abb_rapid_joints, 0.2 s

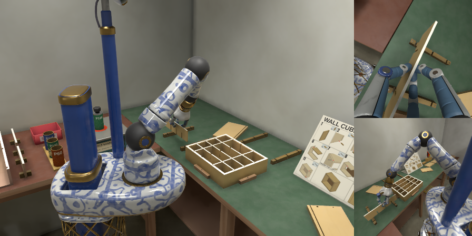R joints -27 45 48 108 -9 20 37, 187 516 111, -28 47 -84, 85 53 0, 1, tips 0 -11 145, 3 4 145, -7 5 144. Torso joints 538. Base. Camera 216 -1082 838, -2 92 -40, 100 1 -1
MoveAbsJ [-27.2,44.9,48.1,108.3,-9.2,20.5,36.6], vmax, fine, tool0;
g_MoveTo 0.5;
Set_thumb [0.0,-11.2,145.5];
Set_index [3.5,4.4,144.9];
Set_middle [-6.5,4.6,144.0];
Set_torso [537.7];
Set_base [0.0,0.0,0.0];

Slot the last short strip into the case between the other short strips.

MoveAbsJ [-22.8,37.7,51.1,110.6,-5.1,22.8,39.4], vmax, fine, tool0;
g_MoveTo 20.6;
Set_thumb [0.0,10.6,131.5];
Set_index [-20.5,-12.0,123.0];
Set_middle [17.3,-9.6,124.1];
